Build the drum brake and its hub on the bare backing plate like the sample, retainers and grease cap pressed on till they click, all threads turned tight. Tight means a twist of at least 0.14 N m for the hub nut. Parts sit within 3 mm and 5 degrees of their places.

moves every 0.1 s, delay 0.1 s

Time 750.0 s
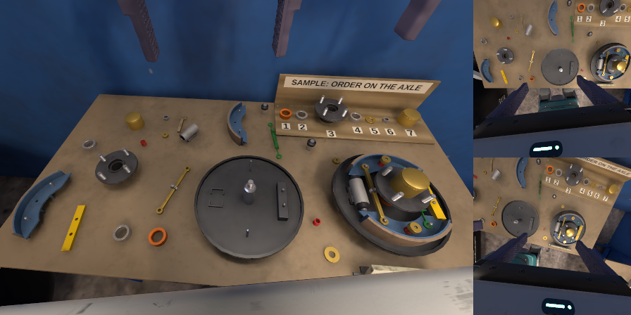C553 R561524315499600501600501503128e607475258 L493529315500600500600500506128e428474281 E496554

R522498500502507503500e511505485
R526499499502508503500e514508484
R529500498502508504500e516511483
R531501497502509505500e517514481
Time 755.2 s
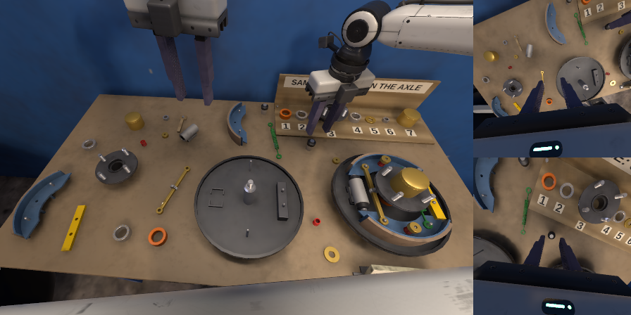C553 R556607356500600500599500517038e604523300 L478568342500600499595500469044e419497297 E496554

L483541529501511500500
R500500500 L483540528501510500500e499524510
L483540528501511500500e502524510
L483540528501511500500e503527510
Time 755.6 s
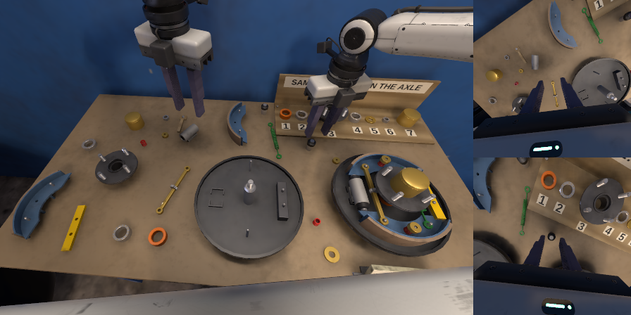C553 R556608356500600500599500517038e604523300 L470587355500600499588500453044e418509302 E496554

L484541529501511500500e507528510
L485538527501510500500
L486534524501509500500
L491528516501507500500
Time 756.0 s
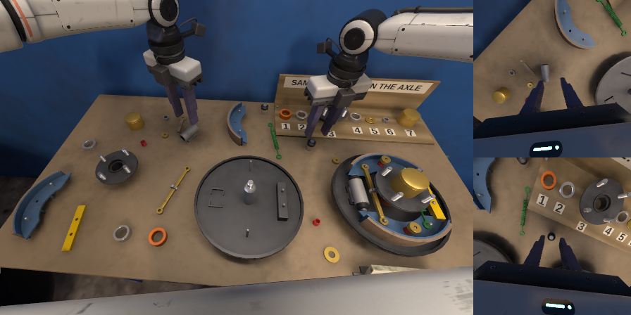C553 R556609356500600500599500517038e604523300 L463604367500600499580499440044e422522306 E496554

L495520509
L499510504501501500500
L500503501
hold
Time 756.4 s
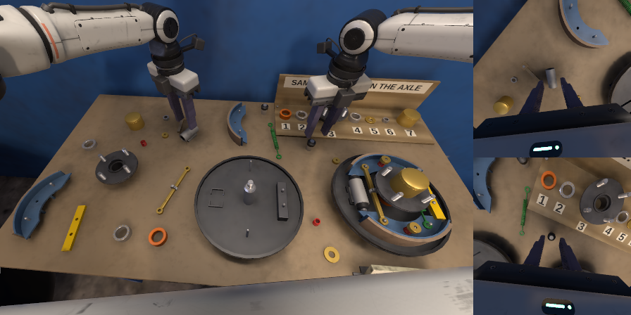C553 R556609356500600500599500517038e604523300 L462610369501600500578500437044e424526307 E496554

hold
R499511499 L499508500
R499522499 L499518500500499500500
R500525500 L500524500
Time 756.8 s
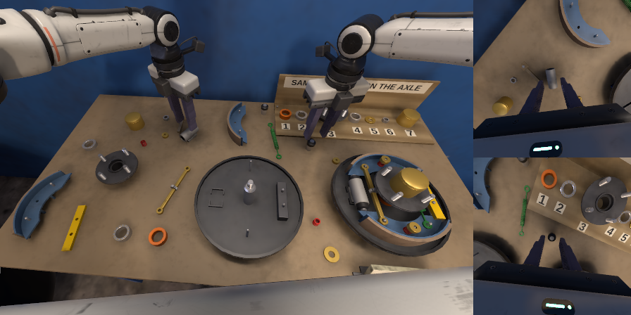C553 R556613356500600500599500517038e603526301 L462613369500600500578500438044e424528307 E496554

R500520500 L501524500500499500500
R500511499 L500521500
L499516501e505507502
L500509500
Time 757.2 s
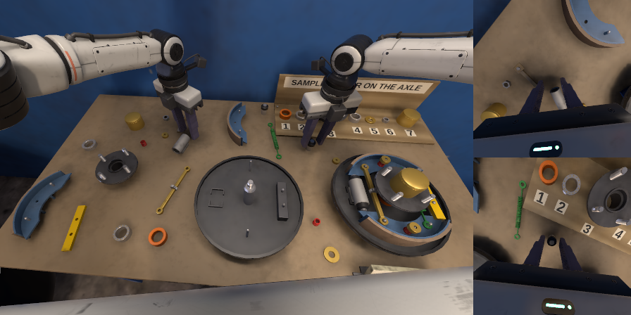C553 R556619356500600500599500517038e603528301 L462623369500600500579500438044e426533307 E496554

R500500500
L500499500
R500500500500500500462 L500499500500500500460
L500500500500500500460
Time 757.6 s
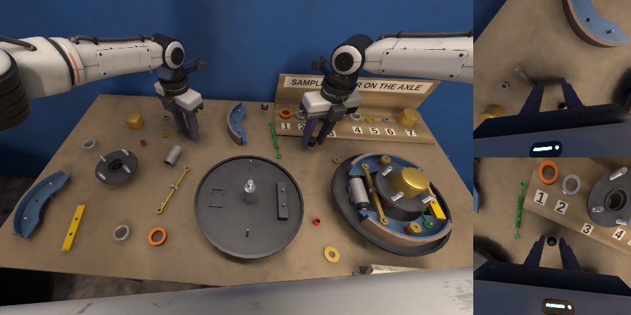C553 R556619356500600500599500517038e603528301 L462623369500600500579500438044e426533307 E496554

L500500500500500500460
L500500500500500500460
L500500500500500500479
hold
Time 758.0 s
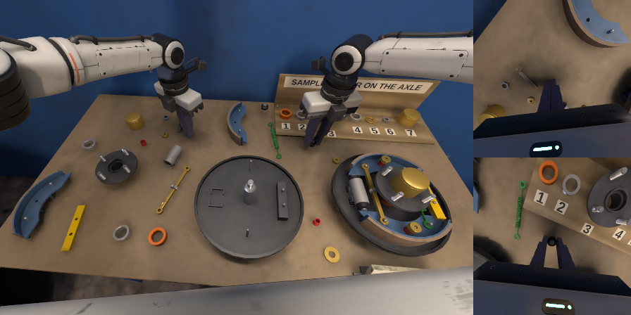C553 R556619356500600500599500517023e603528301 L462623369500600500579500438000e426533307 E496554

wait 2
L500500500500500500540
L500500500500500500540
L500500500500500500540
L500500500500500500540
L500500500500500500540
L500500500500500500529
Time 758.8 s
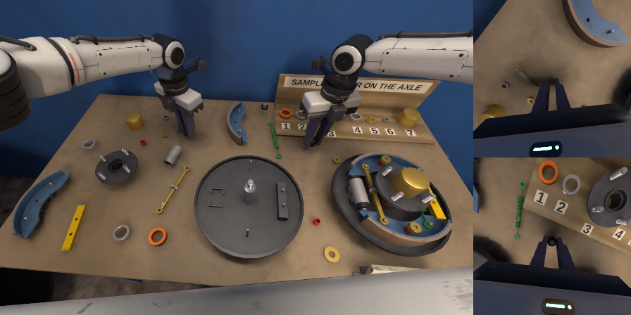C553 R556619356500600500599500517023e603528301 L462623369500600500579500438036e426533307 E496554

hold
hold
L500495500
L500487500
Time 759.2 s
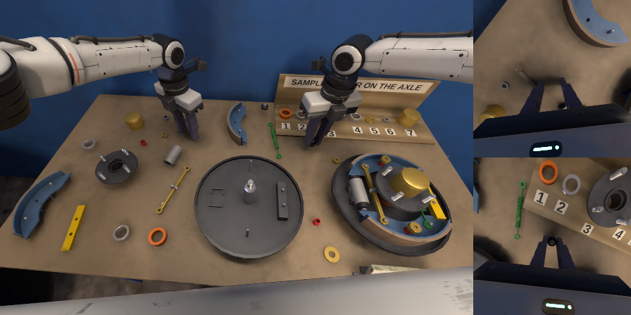C553 R556619356500600500599500517023e603528301 L462622369500600500579500438044e425533307 E496554

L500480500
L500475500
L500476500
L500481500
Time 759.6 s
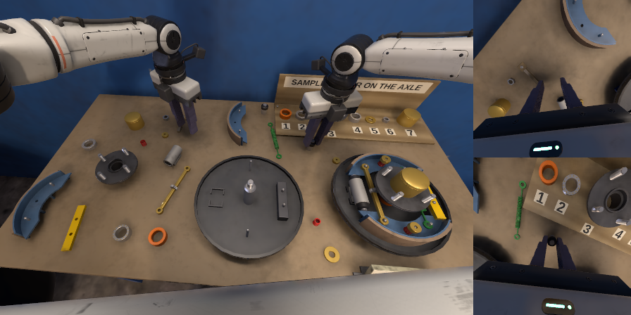C553 R556619356500600500599500517023e603528301 L462613369500600501579500439044e424529307 E496554

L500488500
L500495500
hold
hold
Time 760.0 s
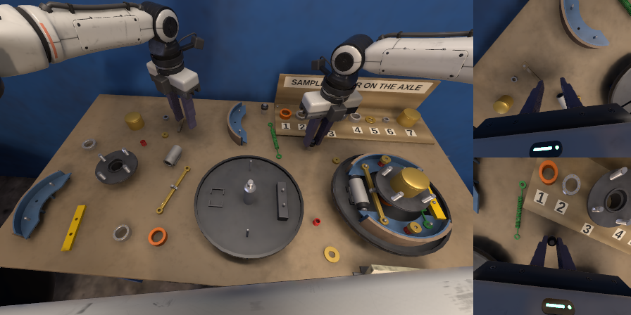C553 R556619356500600500599500517023e603528301 L462609369500600500579500438044e423526306 E496554

L496499491500497500500e491492498
L493498481500493501500e481486494
L489496472500489500500e471484490
L486496465499487500500e466482485
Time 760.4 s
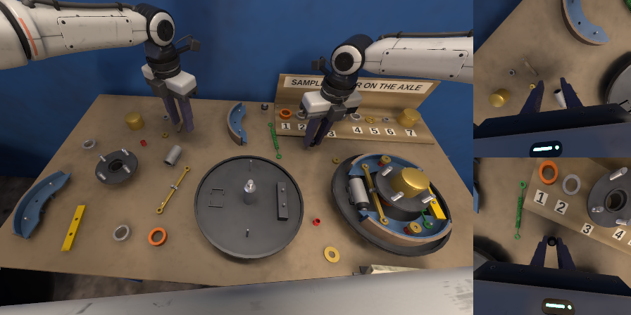C553 R556619356500600500599500517023e603528301 L459608362500600500585500447044e415521304 E496554

L486496463499487500500
L488497466499488500500
L492502476499492500500
L495507487500496500500
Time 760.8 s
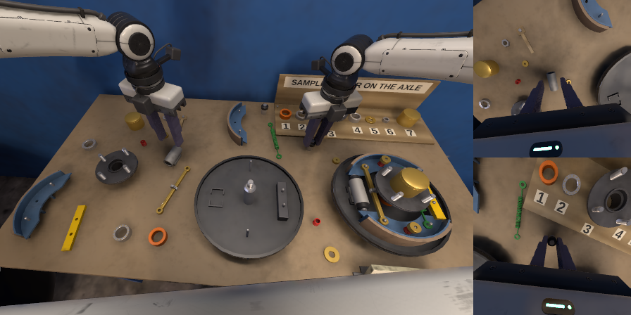C553 R556619356500600500599500517023e603528302 L454607349500600500592500461044e405516299 E496554

L498506495500498500500
hold
L500500500
hold
L500501500
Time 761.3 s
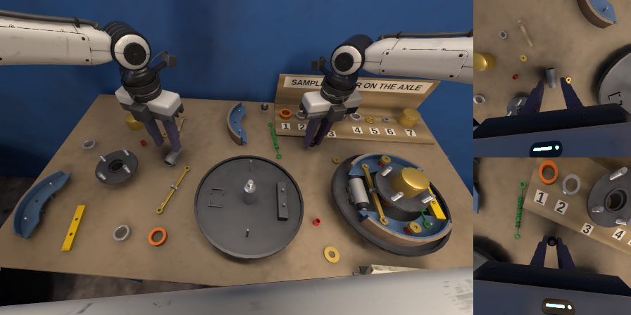C553 R556619356500600500599500517023e603528301 L453609346500600500593500463044e402516297 E496554

L500509500499499500500
L499518501499498500500
L499523501
L500523500e503509503
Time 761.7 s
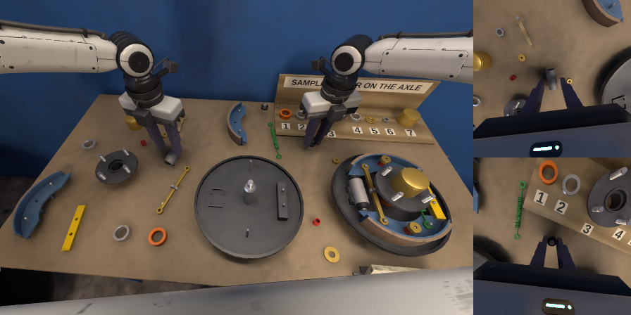C553 R556619356500600500599500517023e603528301 L453614347500600499594500465044e403518298 E496554

L500521500e503509503
L500516500e502507502
L500509500
hold
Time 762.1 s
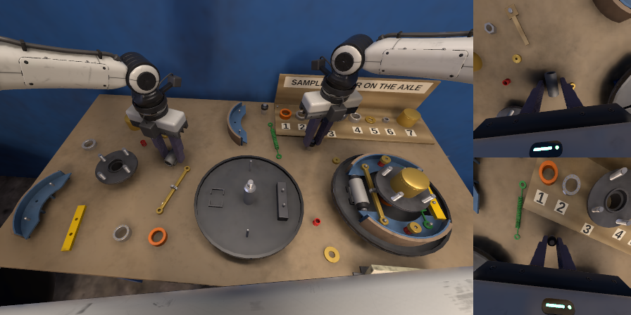C553 R556619356500600500599500517023e603528301 L453623347500600499594500465044e404522300 E496554

L500500500
L500500500500499500460
L500500500500499500460
L500500500500500500460
hold
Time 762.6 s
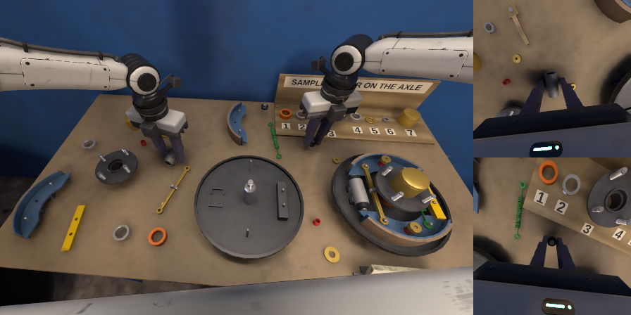C553 R556619356500600500599500517023e603528301 L453623347500600499594500466044e405523300 E496554

L500500500500500500472
hold
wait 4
R498488499500500501500 L502488499500502498500
R494475497500501502500 L504476497500505497500
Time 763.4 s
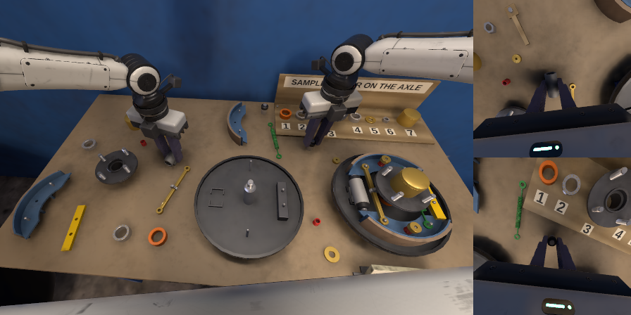C553 R556619356500600500599500517023e603528301 L453623347500600499594500466028e405523300 E496554

R485466490500502506500e509486492 L508471494501509495500
R475464482500503510500e512485489 L512474490501513492500
R468463478500504513500 L514478489501515490500
R465463476499504515500 L513482489501515490500
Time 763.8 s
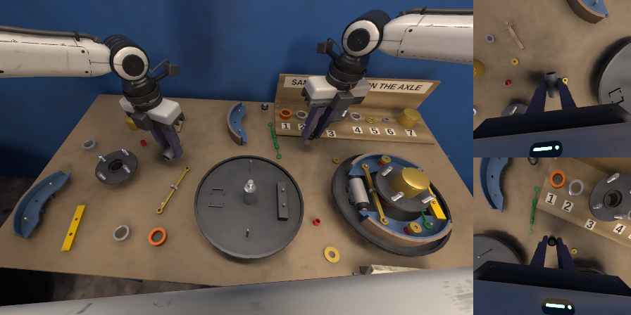C553 R547603350489599502598511514023e608522296 L457611343510600500586491451028e397519295 E496554

R464463476499504516500 L514483490501515490500
R464463475499504516500 L514483490502515490500e489499492
R464463475499504516500 L514484489503515490500
R464463475498504516500 L514483489504515490500
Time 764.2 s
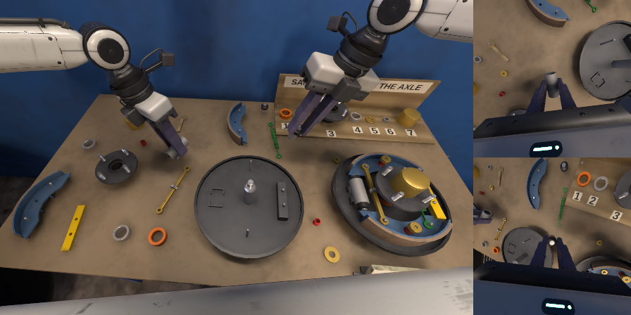C553 R531587340466594503594534507023e614520291 L463603339525597498570481432028e391519291 E496554

R465463476498504515500e507495491 L514483489504515491500
R465462476498503515500e506494492 L514483489505515490500
R464462475498503516500e506498493 L514484489505514490500
R465463476498503516500e503497495 L514483489505514490500
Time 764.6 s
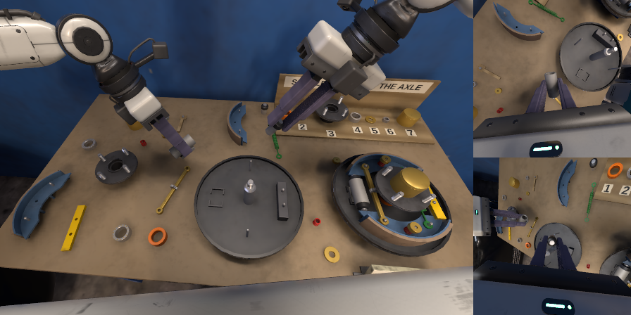C553 R517572330448585503585552502023e616518288 L469597334537593498552478418028e387520288 E496554

R466471479498503514500 L514483489506514490500
R467480483498502511500 L513483490507514490500
R473494489499501507500 L513483489508513490500
R481506496 L514482489508513490500
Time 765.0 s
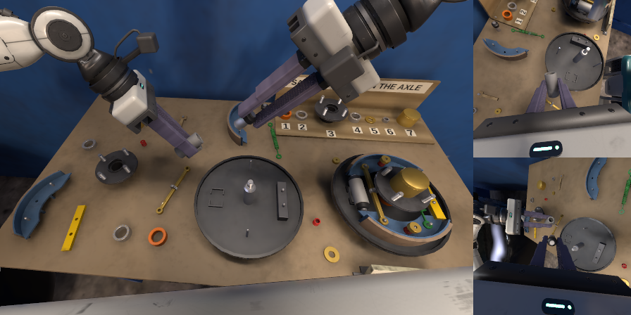C553 R501559321431572504572569496023e615517288 L475588329552586497526481406028e382524283 E496554

R490507499499500502500 L514482490508513490500
L514483490508512490500
L513483490508511490500
L511485490508510491500
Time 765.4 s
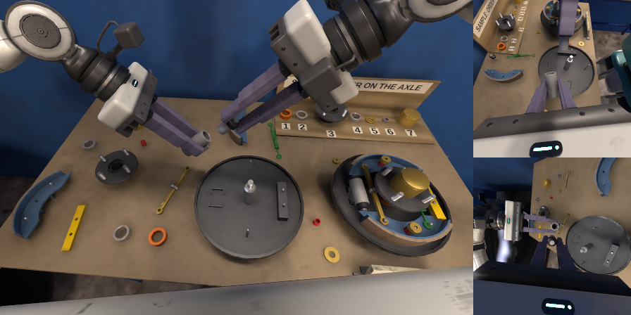C554 R497561320429570504570571496023e614518290 L481581324564577496505491401028e379527280 E496554

L508488493507508493500
R500500500 L506492495505505495500e498501497
L503495497502503497500e499497498
Le499500499
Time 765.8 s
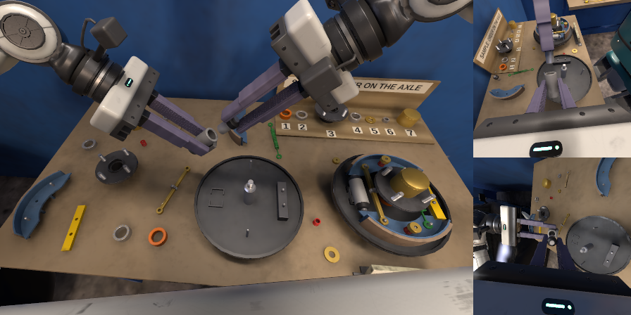C553 R497561320429570504570571496023e614518290 L485576321570571496495499400028e377528279 E496554

hold
hold
hold
hold
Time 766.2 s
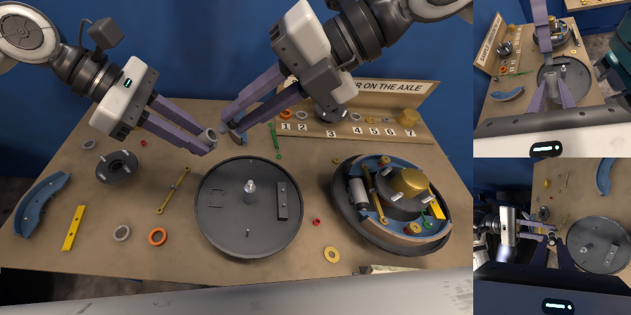C553 R497561320429571504570571496023e614518290 L485576321571571495494500400028e377528279 E496554

R495504501
R491508501
R490508501
R492507501
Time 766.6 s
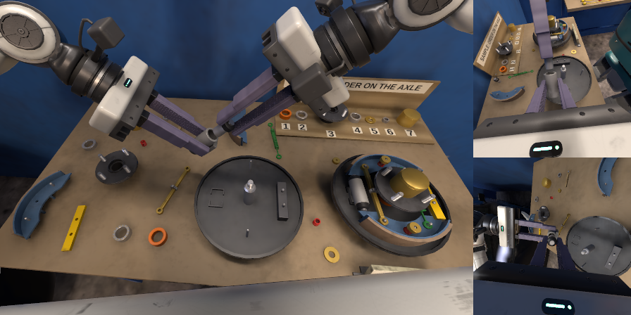C553 R494563320429571504570571496023e613518291 L485576321571571495494500400028e377528279 E496554

R493507500
R492508500
R491510500
R489511500
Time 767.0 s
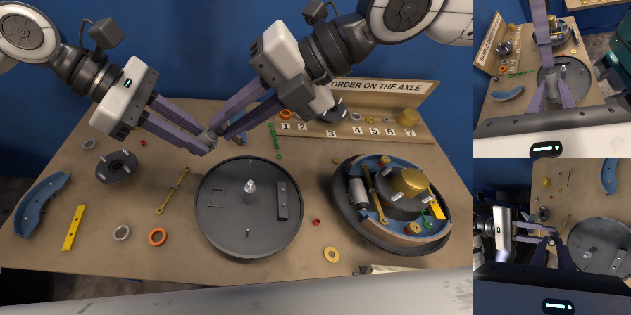C553 R491566321429571504570571496023e610519294 L484577321570571495494499400028e377528279 E496554

R488512500 L502498500
R489511500
R493507500
hold
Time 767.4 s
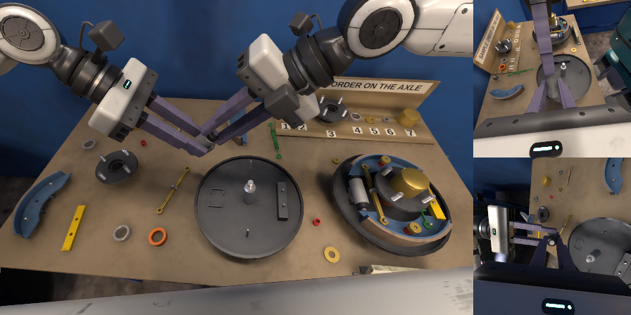C553 R487570321429571504570571496023e607519297 L483577321569572495494499400028e377528278 E496554

hold
R501499499e499495499
R505496499500500500516
R503497499
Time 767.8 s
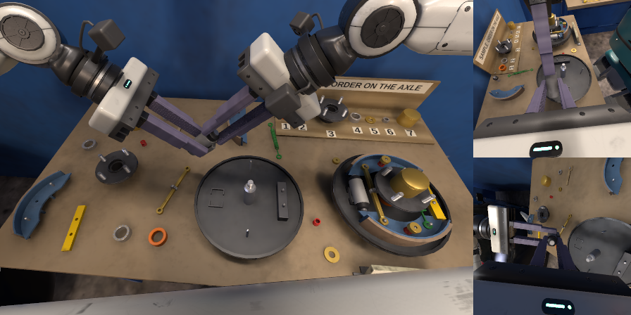C553 R488569321429571504570571496023e608518296 L485576321570571495494500400028e377528279 E496554

R501499500
hold
hold
hold
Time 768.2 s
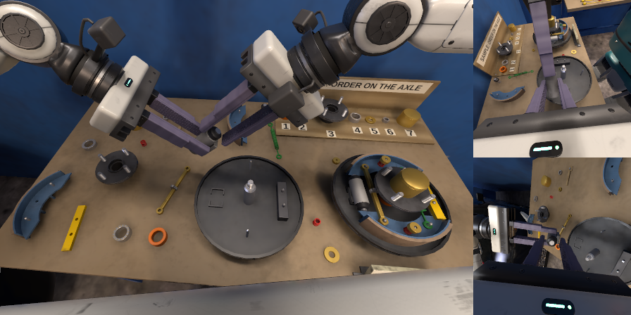C553 R488569321429570504570571496039e608518296 L485576321571571495494500400028e377528279 E496554

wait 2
R509491499
R518484501501500499500
R525488511502500496500
R526497523503499493500 L500499500499499500500
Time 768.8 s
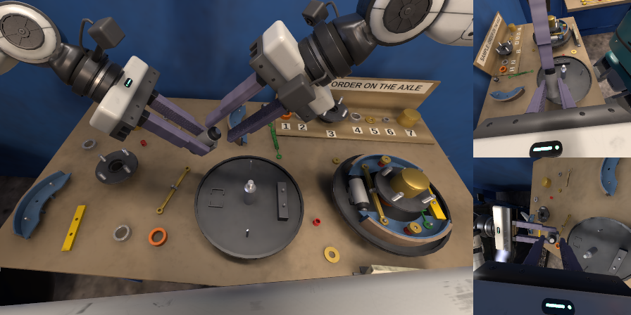C553 R492565321430571505571571496039e611518293 L485576321571571495494500400028e377528279 E496554

R522510535504499490500 L500500500495495500500
R517522543505499488500 L500500500489489500500
R515528545505499487500e480497516 L499500500478477501500
R515528545506498487500e479497516 L499500500467467502500
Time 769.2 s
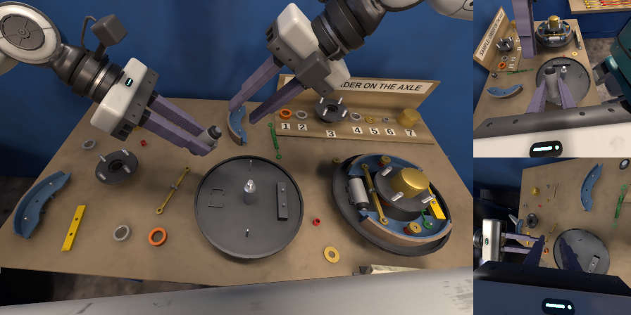C553 R502569335440580508580560501039e609518295 L485576321571571495503491400028e377528279 E496554

R516526545506498487500e478499516 L501499500463464502500
R516527545506499487500e476500516 L501499500463463501500
R516527546506499487500e475502516 L500500500462462502500e502486499
R515526545506499487500e472503516 L499499500462462502500
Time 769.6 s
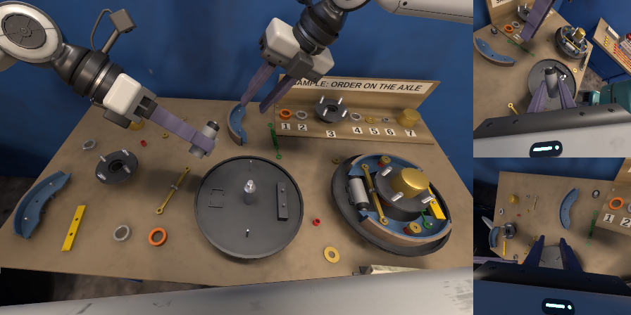C553 R510581355456589513590543508039e599517302 L485576321571571496551445433028e378523278 E496554

R515526546505499487500 L500499500462462502500
R515526546505498487500 L500499499462462501500e503486499
R515526545505498487500 L500499500463463501500
R515525545506498487500 L500500500463463502500
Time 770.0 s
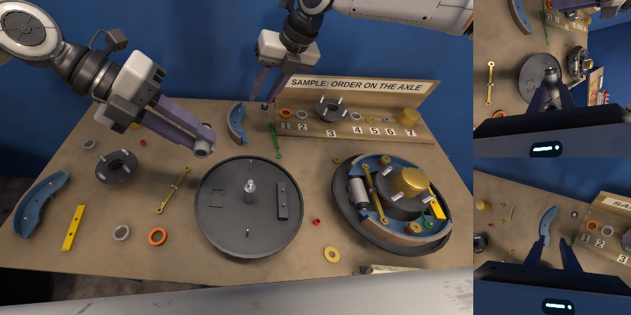C553 R517593375474595517596524513039e586520309 L485576321571571496571430510028e379516278 E496554

R515524543505499487500 L500500500462462502500
R513522538505499489500 L500499500462462502500e500497499
R509519527504499492500 L499499500462462501500
R504516516503500495500 L499500500464464501500e499500499
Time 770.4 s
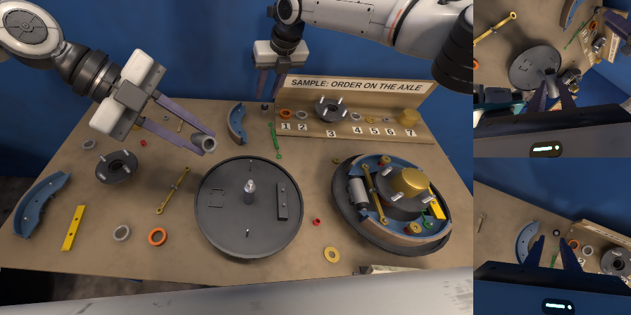C553 R524604395493597523599503517039e565529315 L485576321570571495540466585028e380512278 E496554

R501509507502500498500 L500499500474474501500
R501503502 L500499500485484501500e500501500
L500499500493492501500
R500500500500500500500
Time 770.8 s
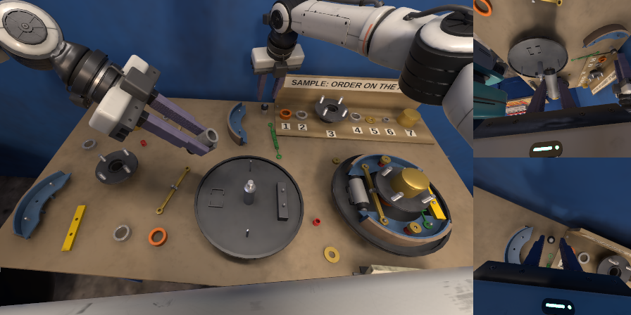C553 R525608397496597525599500517039e563531315 L485576321571571496508498600028e380512278 E496554

L500500500
R499500500
R499502500
R499511499
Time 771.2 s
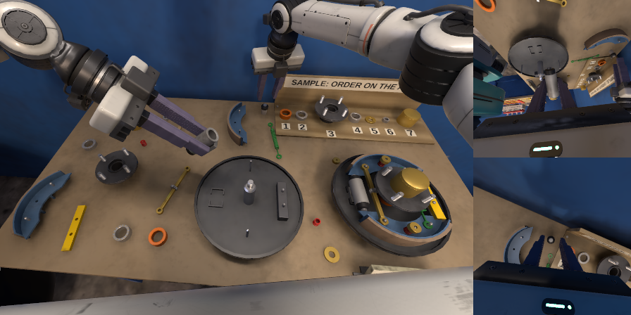C553 R525608398496597524599500517039e562531315 L485576321570571496506500600028e380512278 E496554

R499520498
R499523499
R500520500
R500511500
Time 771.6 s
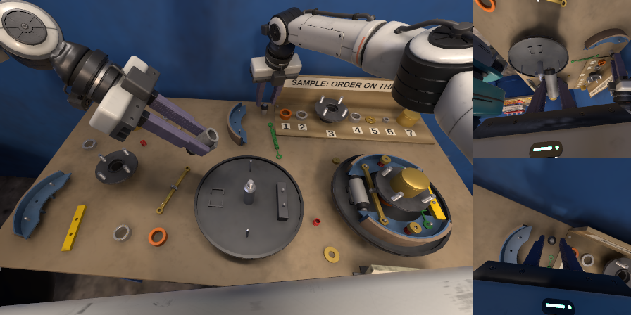C553 R524615397496597524599500517039e562535315 L485576321570571496506500600028e380512278 E496554

L500499500499500499500
R500500500
R500500500500500500461 L500500500500500500500
hold
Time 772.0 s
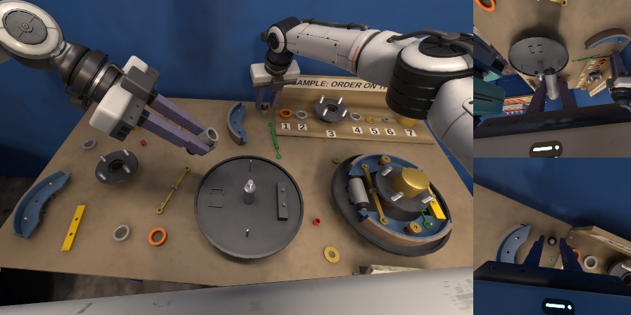C553 R525618397496597525599500517039e561537315 L485576321571570495506500600028e380512278 E496554

L500499499
hold
hold
hold
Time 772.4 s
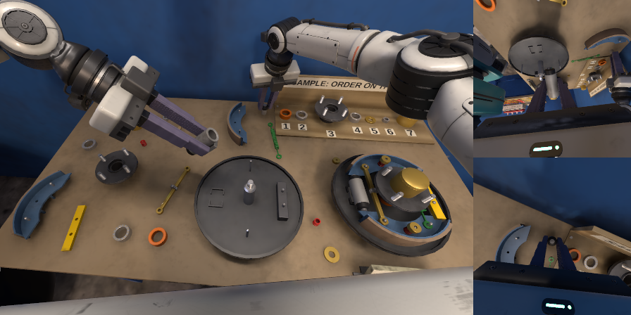C553 R524618397496597524599500517023e561537315 L485576321571571496506500600028e380512278 E496554

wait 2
R499488498e505488499
R498475494500501502500e516479500
R496469482500502506500e533474497
R492468470500502509500
